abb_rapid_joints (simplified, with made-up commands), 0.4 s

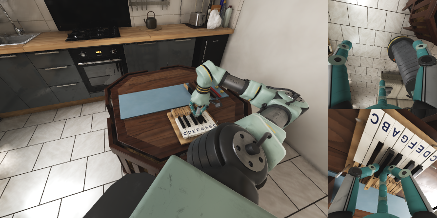R joints 116 118 -109 121 -142 124 90, 192 -568 814, 0 -2 -100, 63 77 -1, 7, tips 0 -16 147, 6 6 145, -7 6 144. L joints 122 24 -100 78 -106 124 -80, 523 136 1081, 0 0 -100, 0 -100 0, 142, tips 0 82 147, 71 -41 147, -71 -41 147. Torso joints 255. Base. Head -56 43. Camera 70 -71 1296, 41 -61 -68, -83 -56 0
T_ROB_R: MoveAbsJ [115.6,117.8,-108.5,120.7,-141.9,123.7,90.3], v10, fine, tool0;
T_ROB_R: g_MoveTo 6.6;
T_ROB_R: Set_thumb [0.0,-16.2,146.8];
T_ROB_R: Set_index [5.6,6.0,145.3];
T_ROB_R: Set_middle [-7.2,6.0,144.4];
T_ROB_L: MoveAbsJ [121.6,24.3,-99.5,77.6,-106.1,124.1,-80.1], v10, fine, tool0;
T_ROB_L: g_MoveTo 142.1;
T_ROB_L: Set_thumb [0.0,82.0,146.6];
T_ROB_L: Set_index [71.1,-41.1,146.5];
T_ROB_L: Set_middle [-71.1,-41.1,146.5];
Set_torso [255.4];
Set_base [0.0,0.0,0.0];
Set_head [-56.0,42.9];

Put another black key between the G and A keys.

T_ROB_R: MoveAbsJ [116.3,118.1,-110.7,120.6,-142.0,121.8,91.3], v30, fine, tool0;
T_ROB_R: g_MoveTo 5.3;
T_ROB_R: Set_thumb [0.0,-17.4,147.0];
T_ROB_R: Set_index [6.6,6.0,145.3];
T_ROB_R: Set_middle [-8.2,6.0,144.5];
Set_base [-0.2,-0.1,0.0];
